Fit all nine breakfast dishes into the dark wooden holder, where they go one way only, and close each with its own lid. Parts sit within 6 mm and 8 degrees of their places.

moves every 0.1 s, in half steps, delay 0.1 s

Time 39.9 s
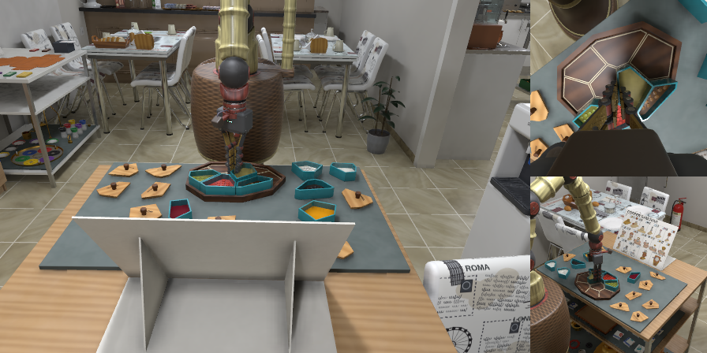C529 R479632502500600499588499453003e476468549

R498502501
hold
R499498503
hold
hold
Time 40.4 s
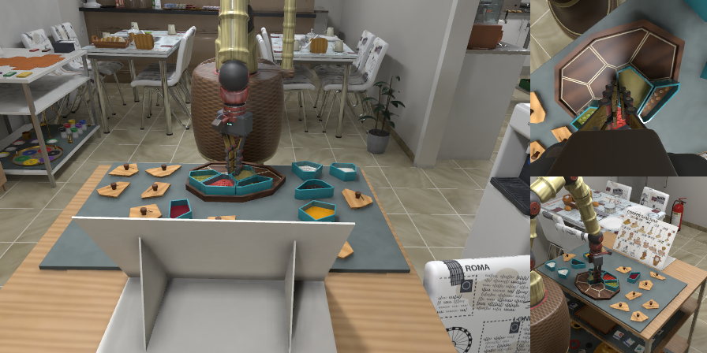C529 R479633502500600499588499453003e476470548

R499498503500500500510
R499498503500500500509
hold
hold
R498498501
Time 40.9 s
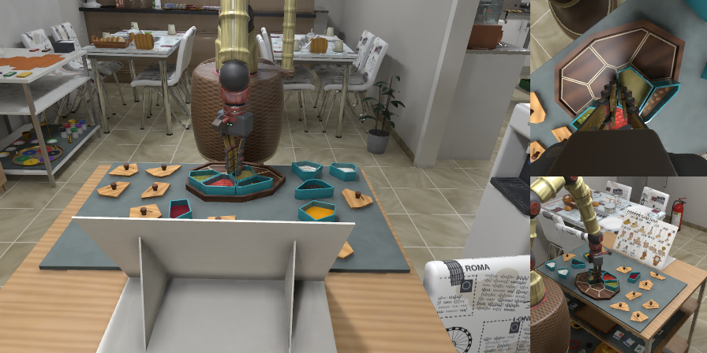C529 R479633502500600499588499453008e476470548

hold
R498492501
R499484503
R499476503
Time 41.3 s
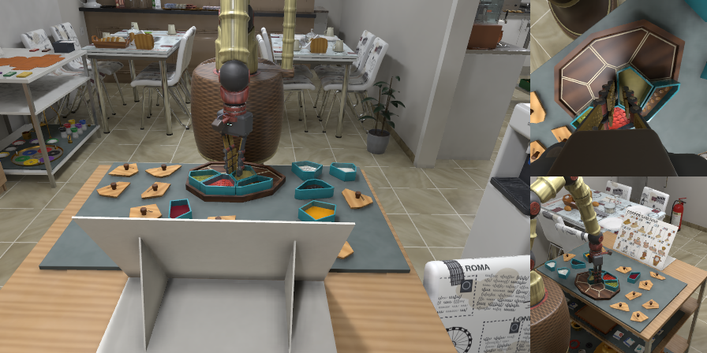C529 R479633501500600499588499453015e476470548

R499468503
R502468499
R506474495500502500500
R518486485500504500500
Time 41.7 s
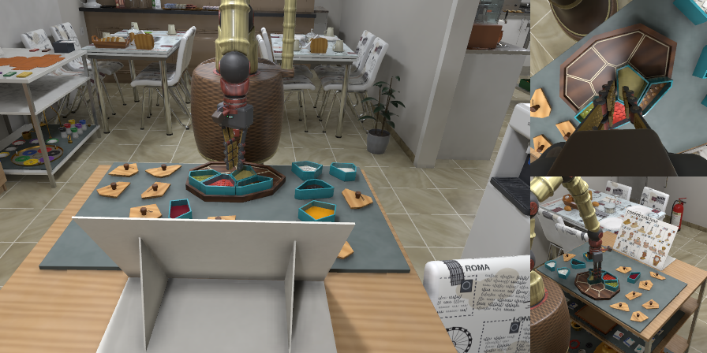C529 R479628501500600499588499453015e476466551

R532492474500506500500
R549496462500508500500
R562498452500512500500
R574498445500514500500
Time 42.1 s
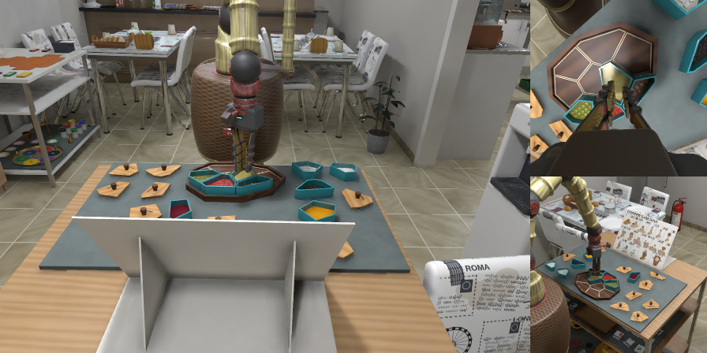C529 R488626495500600499586500448015e480467550

R582498439500514500500
R588496434499514498500
R588496434499516498500
R587496434499516498500
